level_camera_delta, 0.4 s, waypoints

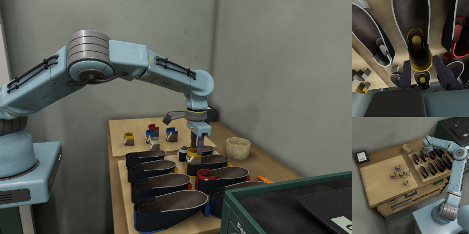R 69 305 732, -1 100 -2, 29 -1 -96, 43. Camera 416, 1 28 96, 100 -3 0

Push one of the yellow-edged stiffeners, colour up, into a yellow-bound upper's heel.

R499521500501500500495
